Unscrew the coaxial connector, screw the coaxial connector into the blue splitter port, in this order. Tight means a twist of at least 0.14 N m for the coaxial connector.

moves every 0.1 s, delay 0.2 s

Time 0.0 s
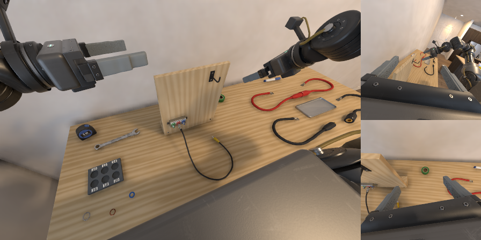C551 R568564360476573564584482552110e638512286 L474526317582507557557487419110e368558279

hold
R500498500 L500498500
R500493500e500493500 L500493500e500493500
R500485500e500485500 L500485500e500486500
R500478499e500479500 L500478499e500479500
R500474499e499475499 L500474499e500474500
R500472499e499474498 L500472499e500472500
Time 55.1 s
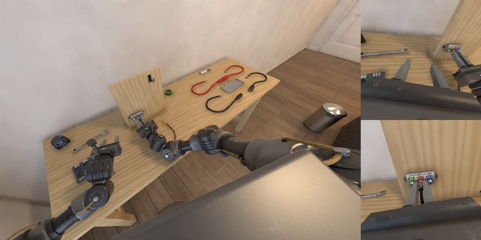C551 R433649377437500578576478561013e530618321 L408642336471542586595500532050e384628232

R500500500534500457506
R500500501521499473500
R500500501504499495510
R500500501485500519507
R500500500471500536500
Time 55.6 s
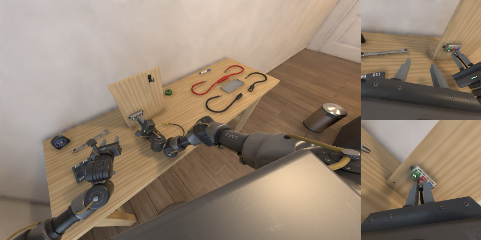C551 R433649377437500578540414532020e526611327 L408642336471542586595500532050e384628232

R500500500465500544500
R500500500464500546500e508513489
R501500500463500546500
R500500500463500546500
R500500500464500546500
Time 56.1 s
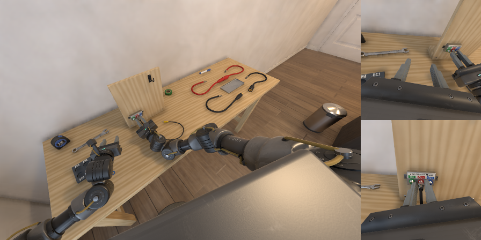C551 R433649377437500578577482561020e529617322 L408642336471542586595500532050e383628232

R500500499464500546500
R500500499464500545500
R500500500466500542496
R500500500479500526500
R500500500496500505489
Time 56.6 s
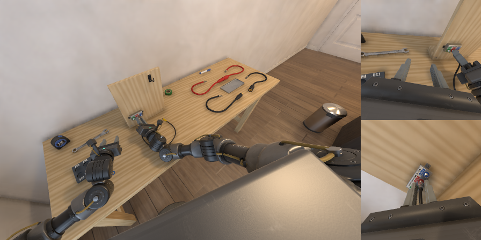C551 R433649377437500578552575541020e532624315 L408642336471542586595500532050e383628232

R500499500516500481500
R500500500530500464500e496487516
R500500500536500456500
R500500500537500454495
R500500500537500453500
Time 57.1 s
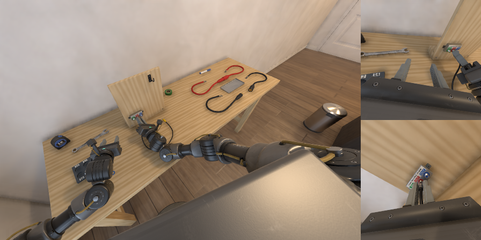C551 R433649377437500578564557551013e533624315 L408642336471542586595500532050e384628232

R500500500537500453500
R500500499537500454500
R501500499537499454500
R501500498537499454500e491481513
R501500498535499457500
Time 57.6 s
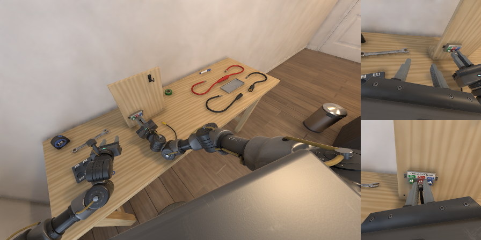C551 R433649377438500578571458556013e529616322 L408642336471542586595500532050e384628232

R501500499523500472500
hold
R500499500501500498500
hold
hold
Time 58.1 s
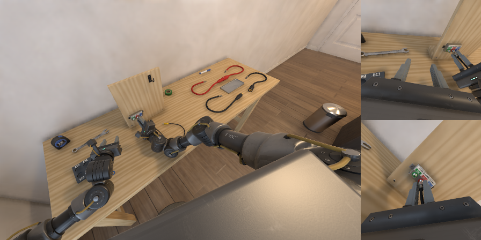C551 R433649376438500578538412530013e526611326 L408642336471542586595500532050e384628232

hold
hold
hold
hold
hold
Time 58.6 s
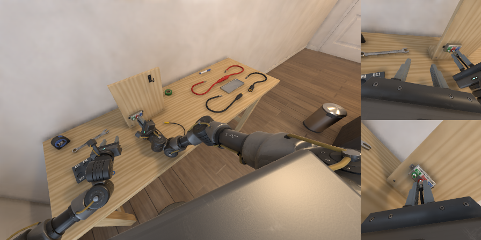C551 R433649376437500578537412530013e526610327 L408642336471542586595500532050e384628232

hold
hold
hold
hold
hold
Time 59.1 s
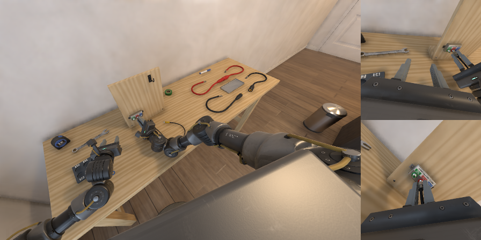C551 R433649376437500578537412530013e526610327 L408642336471542586595500532050e383628232

R501500498
R502500497
R505500497
R506500498
R508500500
R509500503
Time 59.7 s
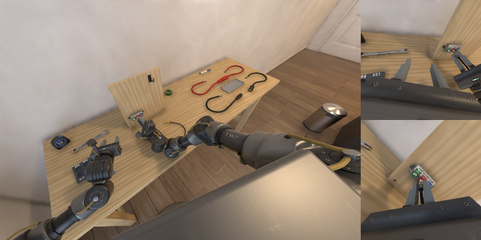C551 R434649376437500578537412530013e527610327 L408642336471542586595500532050e384628232

R508500505
R506499506
R505500507
R504500506
R502500505
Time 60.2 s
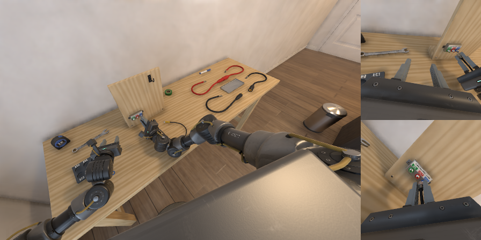C551 R438649377437500578537412530013e530610329 L408642336471542586595500532050e383628232

R500500504
R499500503
hold
hold
hold
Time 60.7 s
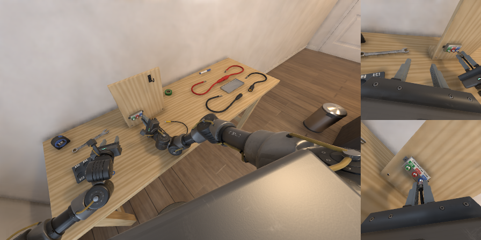C551 R439649380437500578537412530013e530610329 L408642336471542586595500532050e383628232

hold
hold
R500499500
R499499501
R499499502
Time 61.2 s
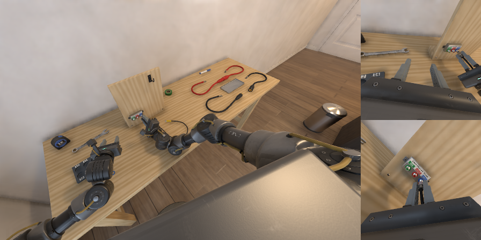C551 R439649380437500578537412530013e530610329 L408642336471542586595500532050e383628232

R498500502
R498500502
R498500502
R498499502
hold
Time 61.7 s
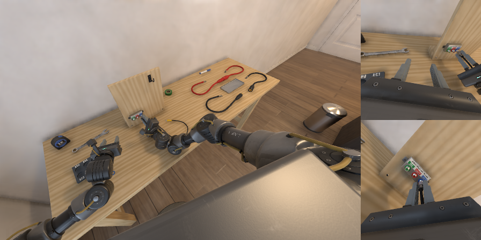C551 R438649380437500578537412530013e530609329 L408642336471542586595500532050e383628232

hold
hold
hold
R498499502488500516500
R498499501475500531500
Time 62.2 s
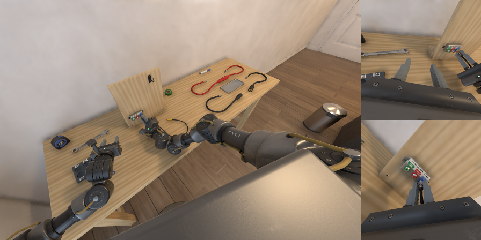C551 R438649381438500578537412530013e529609329 L408642336471542586595500532050e383628232

R499499501469499539500
R499500501469500540500
R499500501469500539500e506512491
R499500501469500539500
R499500501469500539500
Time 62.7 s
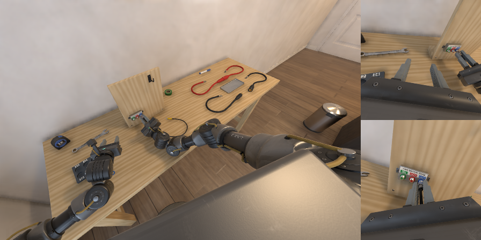C551 R438649381437500578570457557013e533615325 L408642336471542586595500532050e383628232

R499500501469500539500
R500500500468500539500
R500500500468500539500
R501500499469500539500
R501500498471500536500e503510488
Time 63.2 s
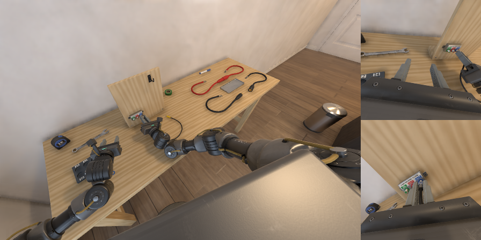C551 R438649381437500578570543557013e536621320 L408642336471542586595500532050e383628232

R502500498481500523500
R502500498492500510500
hold
hold
R500500499502501497507
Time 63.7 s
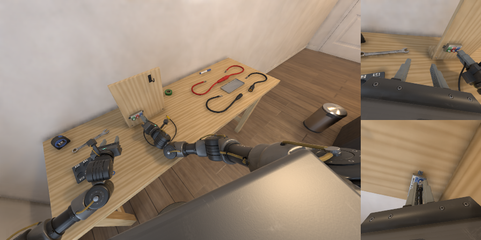C551 R438649380437500577537588530013e538625315 L408643336471542586595500532050e384628231

R499500500506501492510
R499500501518500478507
R499500501530500464500
R500500501536500455500
R500500500537500454500
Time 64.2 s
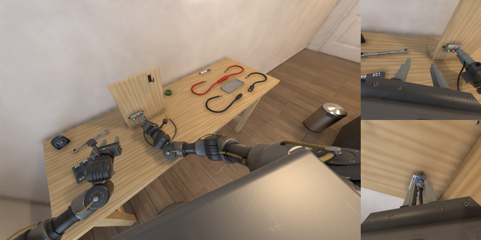C551 R437649381437500578548579539023e537624316 L408642336471542586595500532050e383628232

R501500500537500454500e493484517
R500500500537500454500
R500500501537500455500
R500500501537500455500
R500500500537500454500
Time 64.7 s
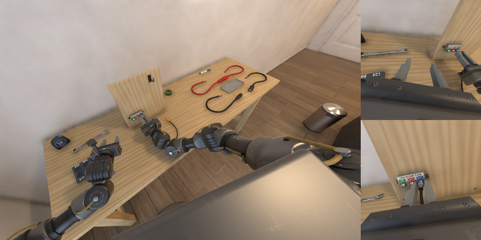C551 R438649381437500578577487562020e534617324 L408642336471542586595500532050e383628232

R500499500534500458496
R500500500520500475500
R500500500503500496489
R500500500484500519500e503505497
R500500500471500536500
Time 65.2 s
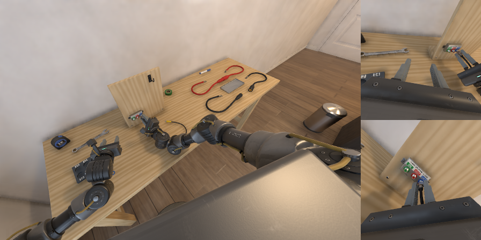C551 R438649381437500578540414532016e530610329 L408642336471542586595500532050e384628232

R500500500465500544500
R500500500463500546495
R500500500463500546500
R500500500463500546500e507514488
R500500500463500546500
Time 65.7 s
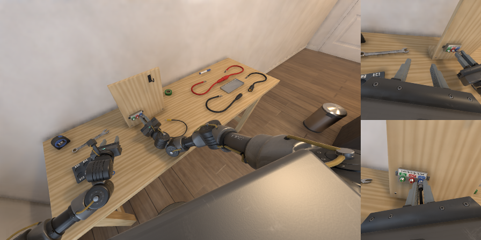C551 R438649381437500578574471560013e533616325 L408642336471542586595500532050e383628232

R500500500463500546500
R500500500463501545500
R500500500466501542506
R500500500479500526500
R500500500497500504510
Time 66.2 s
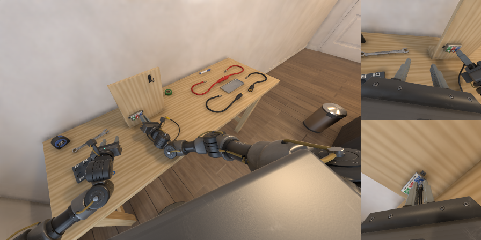C551 R437649381437500578557568546013e536623318 L408642336471542586595500532050e383628232

R500500500516500480507
R500500500529501464500e496487515
R501500500535500456500
R500500500537500455500
R500500501537500455500
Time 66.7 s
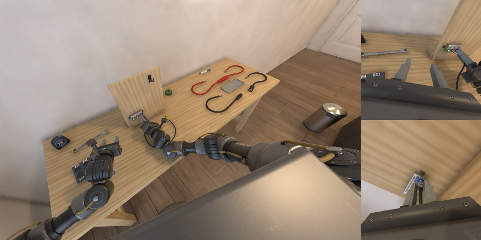C551 R438649381437500578559565548020e537623318 L408642336471542586595500532050e383628232

R499500500537500454500
R500499500537500454500
R500500500537500454500e490483513
R500500501537500455500
R500500501534500458496
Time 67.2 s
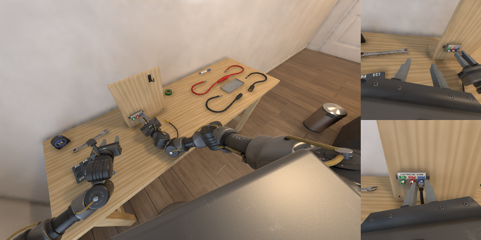C551 R438649381437500578573467560020e534615325 L408642336471542586595500532050e384628232

R500500500520500475500
R500500500503500496488
R500500500485500519500
R500500500471500536500
R500500500464500544500
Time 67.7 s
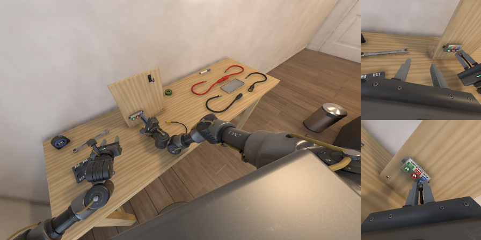C551 R438649381437500578541415533013e530610329 L408642336471542586595500532050e384628232

R500500500463500546495e509514490
R500500500463500547500
R500500500463500546500
R500500500463500545500
R500500500463500546500
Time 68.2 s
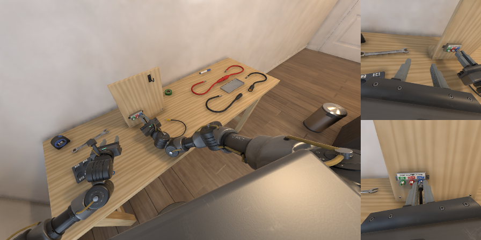C551 R437649381437500578577492563013e534617324 L408642336471542586595500532050e383628232

R500500500463500546500
R500500500466500542506e503511486
R500500500479501526500
R500500500496501504510
R500500500515500481507
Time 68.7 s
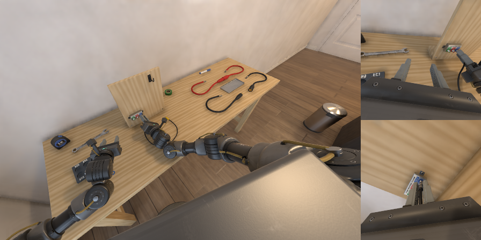C551 R437649381437500577546581538013e537624316 L408642336471542586595500532050e383628232

R501500500529500464500
R501500500536500455500
R500500500537500454500
R499500500537500454500e492484516
R499500500537500454500
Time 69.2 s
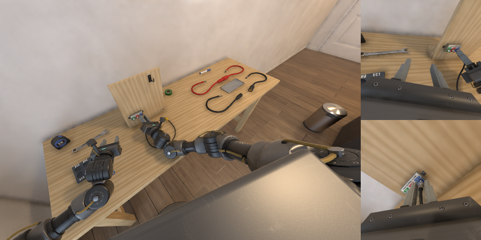C551 R438649381437500578568548555020e536622319 L408642336471542586595500532050e383628232

R500499501537500455500
R500500501537500454500
R500500500537500454500
R500500500534500458496
R500499500521500475500
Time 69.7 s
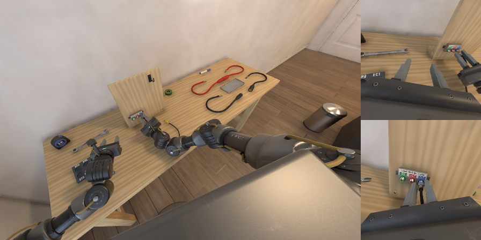C551 R438649381437500578567448554020e533614326 L408642336471542586595500532050e384628232

R500500500504500496492
R500500500484500519500e503504497
R500500500470500536500
R500500500464500544500
R500500500463500546495
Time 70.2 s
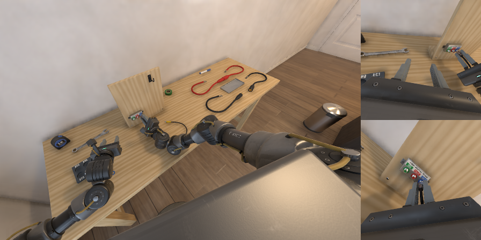C551 R438649381437500578548422539013e531611328 L408642336471542586595500532050e383628232

R500500500464500546500
R500500500463500546500e506515488
R500500500463500546500
R500500500463500546500
R500500500463500545500
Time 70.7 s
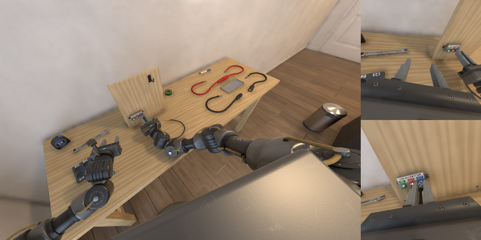C551 R437649381437500578577513563013e535619322 L408642336471542586595500532050e383628232

R500500500466501542500
R500500500477501528500
hold
hold
R500500500500500500500
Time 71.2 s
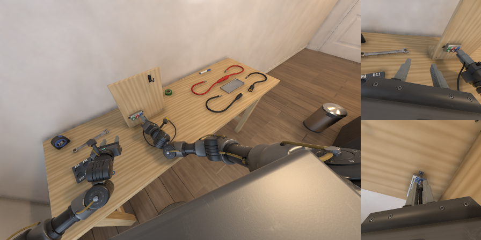C551 R438649381437500578539587531013e537625315 L408642336471542586595500532050e383628232

hold
hold
R500500500502500498506
R500500500506500493510
R500500500517500478507
R500500500529500464500e497487516
